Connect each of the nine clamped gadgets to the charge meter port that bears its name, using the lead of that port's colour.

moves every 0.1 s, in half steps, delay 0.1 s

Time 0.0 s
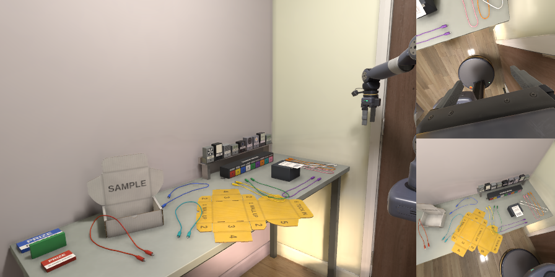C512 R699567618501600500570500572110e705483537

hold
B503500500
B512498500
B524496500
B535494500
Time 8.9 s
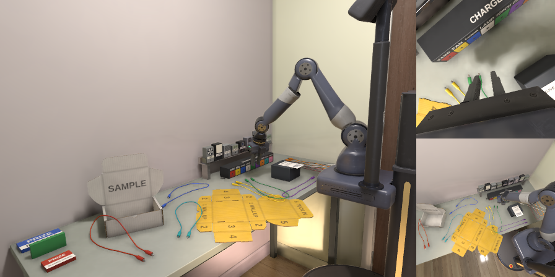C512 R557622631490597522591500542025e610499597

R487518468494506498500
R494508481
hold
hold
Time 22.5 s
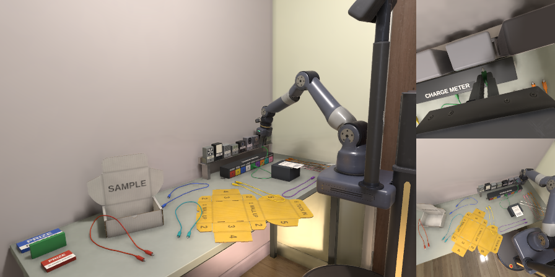C512 R579614704484597516571500571010e626511634

hold
R498498506
R497498510
R496498509
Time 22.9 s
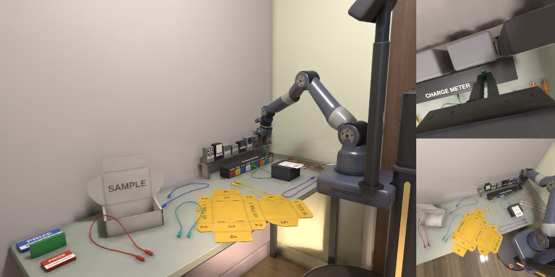C512 R578614705484597516571500571010e625512635

R494496508
R492498507
R491500508
R489498512
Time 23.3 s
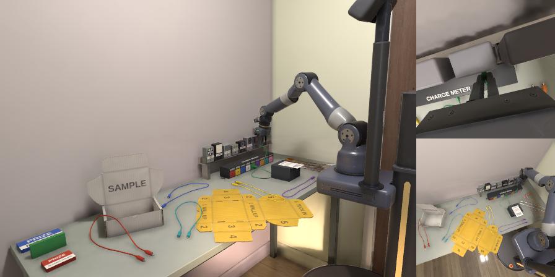C512 R577614707484597516571500571010e624514636

R485496516
R483496520
R480496520
R483498520
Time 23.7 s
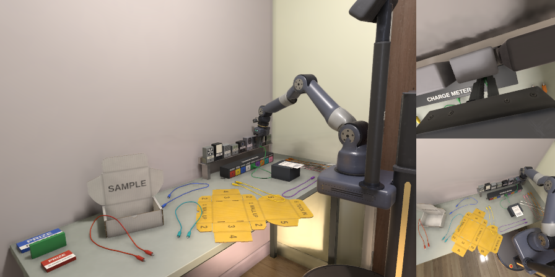C512 R576614708485598514571501571010e623516637

R485498516506500505500
hold
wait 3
R495500506
R504500498
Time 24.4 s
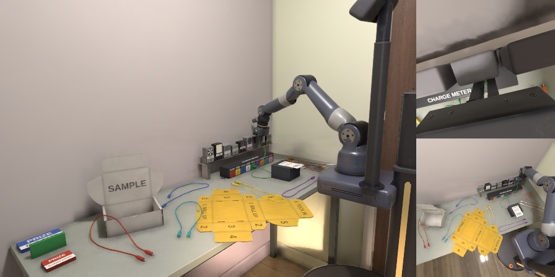C512 R576614708486598514571500571010e623516637

R505498496
R505498496
hold
hold
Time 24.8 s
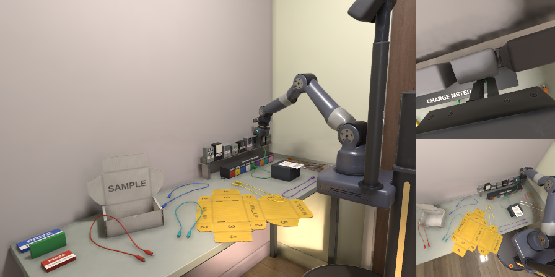C512 R576614708483597517571500571010e624514636

R504498498500500500515
hold
hold
hold
R506490495
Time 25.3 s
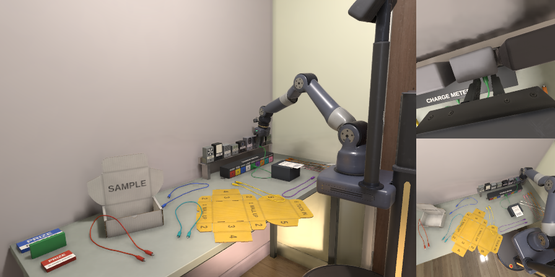C512 R576614708483597517571500571025e624514636

R514474488
R532464481
R558464476498500499500
R582474474
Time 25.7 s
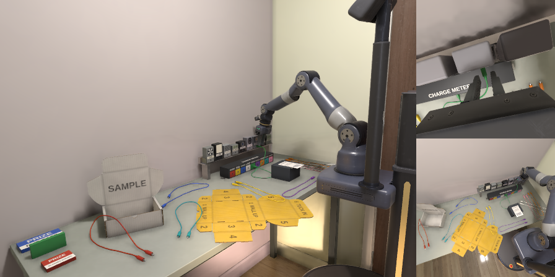C512 R581609705484597517571500571025e629507632

R594486475498502499500
R594506478497502498500
R592526477497502498500
R580546480
